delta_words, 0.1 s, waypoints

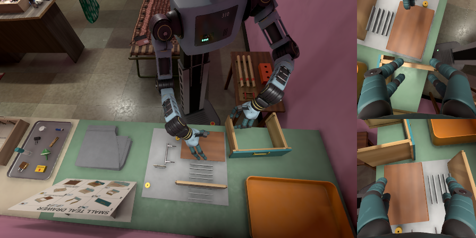R 76 775 264, 57 82 -11, -18 0 -98, 112, tips 19 -66 131, 19 66 131, -19 66 131, -19 -66 131. L 255 745 378, -40 91 -8, -18 0 98, 50, tips 19 33 131, 19 -33 131, -19 -33 131, -19 33 131. Base. Camera 947, -5 88 47, 100 6 0

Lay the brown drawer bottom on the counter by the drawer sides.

R near 1 cw 1t500500500i500500500m500500500r500500500 L left 1 near 1 tipaway 0 open 2t500500501i500500500m500500500r500500501 B474511541
